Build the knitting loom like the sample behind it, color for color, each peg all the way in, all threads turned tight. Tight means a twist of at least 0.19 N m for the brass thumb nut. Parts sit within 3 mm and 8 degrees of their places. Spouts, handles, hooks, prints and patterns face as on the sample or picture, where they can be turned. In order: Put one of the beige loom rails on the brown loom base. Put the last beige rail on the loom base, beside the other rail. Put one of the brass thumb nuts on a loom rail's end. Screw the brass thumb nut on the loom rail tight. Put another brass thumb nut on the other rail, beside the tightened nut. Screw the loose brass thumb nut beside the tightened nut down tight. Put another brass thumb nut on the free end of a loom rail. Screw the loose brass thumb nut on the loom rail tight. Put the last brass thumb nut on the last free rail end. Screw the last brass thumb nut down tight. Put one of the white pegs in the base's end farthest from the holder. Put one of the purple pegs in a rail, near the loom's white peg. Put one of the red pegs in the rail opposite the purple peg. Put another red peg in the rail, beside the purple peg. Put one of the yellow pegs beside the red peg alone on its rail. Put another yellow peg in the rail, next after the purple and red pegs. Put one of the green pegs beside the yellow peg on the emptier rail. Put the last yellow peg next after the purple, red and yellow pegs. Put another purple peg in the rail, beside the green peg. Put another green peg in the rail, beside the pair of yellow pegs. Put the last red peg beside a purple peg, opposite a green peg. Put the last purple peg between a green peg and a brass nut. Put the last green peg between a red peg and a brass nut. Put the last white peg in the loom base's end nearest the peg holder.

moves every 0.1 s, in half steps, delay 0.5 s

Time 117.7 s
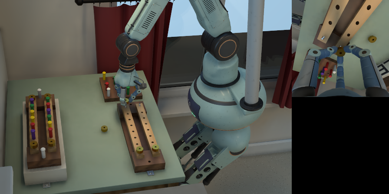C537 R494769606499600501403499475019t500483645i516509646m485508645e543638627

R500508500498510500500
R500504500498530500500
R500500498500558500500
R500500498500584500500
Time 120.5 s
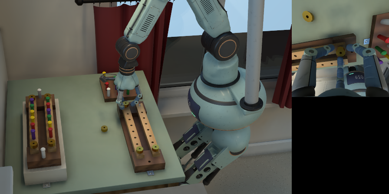C537 R494773606500600500539500592037t500474646i523513646m477513646e541640626

R500500500500396500500
R500498500500396500500
R500498500500396500500
R500498500502396500500
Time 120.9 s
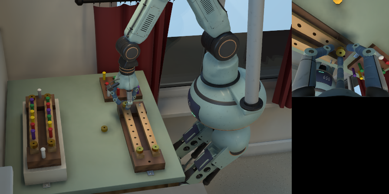C537 R494772606499600500463500593037t500473646i523513646m477513647e541640626

R500500500502396500500
R500500500500396500500
R500500500500396498500
R500500500500396500500
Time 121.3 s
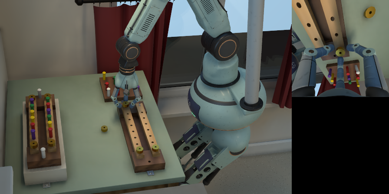C537 R494772606499600500409499541037t500473646i523513646m477513647e541639626

R498500500500396500500
R500498500502396500500
R500500500502396500500
R500500500500396500500
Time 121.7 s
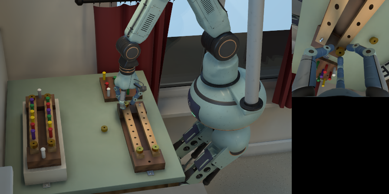C537 R494772606499600500406499466037t500473646i523513646m477513647e541639626

R500502500500396500500
R500502500500398500500
R500500500502398500500
R500500500502396500500
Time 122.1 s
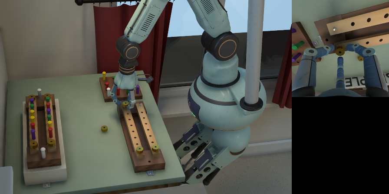C537 R494772606499600500449500414037t500473646i523513646m477513647e541639626

R500500500500396500500
R500502500500398500500
R500502500500398500500t500511500i491495500m509495500
R500500500502396500500t500503499i497498499m504498499
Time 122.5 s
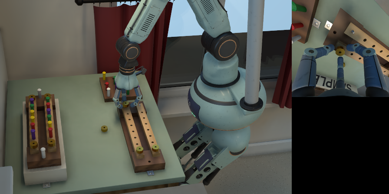C537 R494772606499600500533500405037t500473646i523513646m477513647e541639626

R500500500502406500500t500509497i489494496m512493495
R500500500500426500500t500504500i497498500m504497500
R500500500500452500500t500502501i501501501m498501501
R500500500500478500500t500501500i497497499m504499499
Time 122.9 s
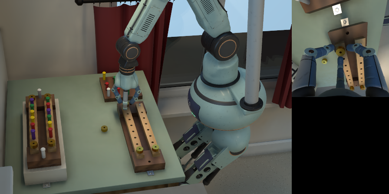C537 R494772606499600500590501455037t500474646i523513646m477513647e541640626

Rt500508495i487491493m514493492
Rt500513493i481488489m519489489
Rt500509495i486491492m514492493
R498498500500512500500m513493493
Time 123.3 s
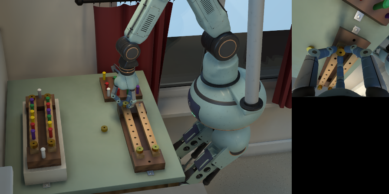C537 R494772606499600500599501516022t500482646i517511646m483509646e541640626

R498498500500532500500m512493493
R498500500500558500500t500510495m513492492
R498500500500584500500t500512494i483490490m515490491
R500498500500600500500t500514493i481489488m517489489
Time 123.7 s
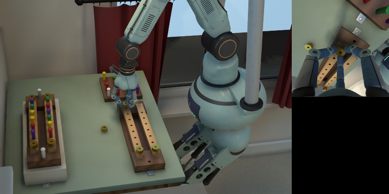C537 R494773606499600500598501521019t500482645i516510645m485508645e541640626

R500498500498604500500t500515492i480488487m518489488
R500500500498602502500
R500498500500602500500m518489489
R500498500500604500500
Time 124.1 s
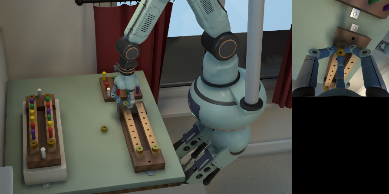C537 R494773606499600500599501490020t500482645i516509645m485509645e541640626

R500498500500606500500
R500498500500606500500
R500498500500604500500
R502498500500604500500
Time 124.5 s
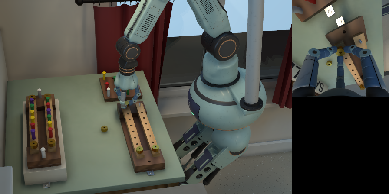C537 R494773606499600500572501430019t500482645i515509645m486509645e541640626

R502498500498604500500
R502498500498604500500
R502498500500602500500
R500498500500604500500
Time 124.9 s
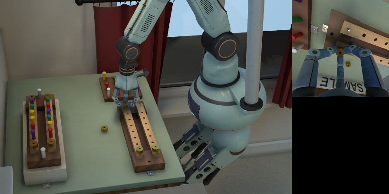C537 R494773606499600500492500400019t500482645i515509645m486508645e541640626

R500498498500604500500
R502498498500604500500
R502498498500604500500i482487488m517489490
R500498498498604502500
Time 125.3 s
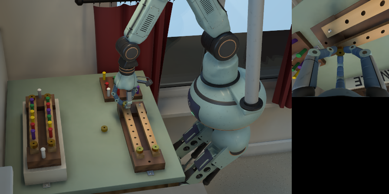C537 R494773606499600500425499434019t500482645i515509645m485508645e541640626

R500498498498604502500
R500498498500602500500
R500500498500604500500
R500498498500606500500
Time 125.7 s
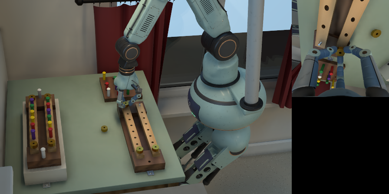C537 R494773606500600501400500505019t500482645i515509645m485508645e540640626

R500498498500604502500
R500500498500602502500
R500498498498604502500i482486487
R498498498498604500500
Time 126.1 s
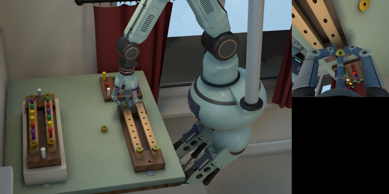C537 R494773606500600500432499573019t500482645i514509645m485508645e541640626

R498498498500606500500
R498498498500594500500t500508496i490493494m509494495
R498498498500572502500t500501500i499500500m501500500
R498498498500548502500t500498500i501501500m498501500
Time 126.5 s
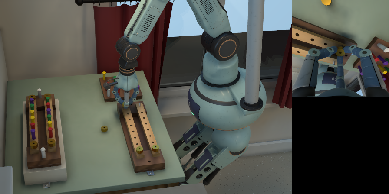C537 R494773606499600501503499600019t500483645i515509645m485508645e541640626

Rt500496500i503502500m497502500
R500500500500492500500t500495500i503502500m496501500
R500500500500468500500t500497500
R500498500500444500500t500498500i502501500m497501500
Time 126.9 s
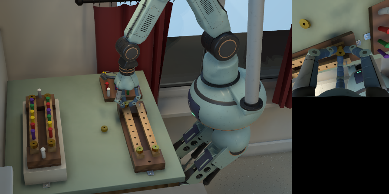C537 R494773606500600500568500573020t500482645i515509645m485509645e540640626

R500498500500418500500t500498501i503501501m497502501
R500500500500400500500t500497501i503501501
R500500500500398500500t500497501
R500500502502398500500m499501500
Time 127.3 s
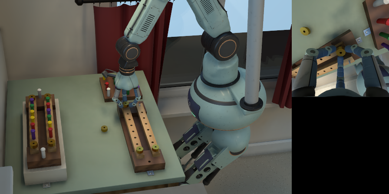C537 R494773606499600500574500567028t500478645i519512645m481511646e541640626

R500498502502396500500m499501500
R500498500500394498500i501500500
R500500500500396498500
R500502500500398500500
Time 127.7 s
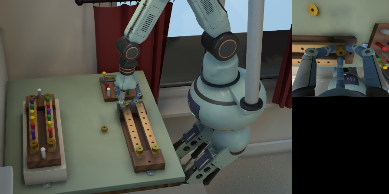C537 R494772605499600500520500598034t500475646i522513646m478513647e541640626

R500500500500398500500
R500498500500396500500
R500500500500396500500
R500500500500396500500
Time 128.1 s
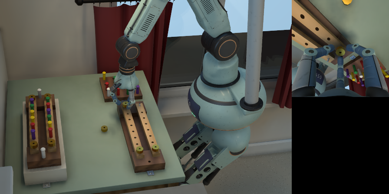C537 R494772606499600500454499589036t500474646i522513646m477513647e541639626

R500500500502396500500
R500500500502396500500
R500500500500396500500
R500500500500396498500
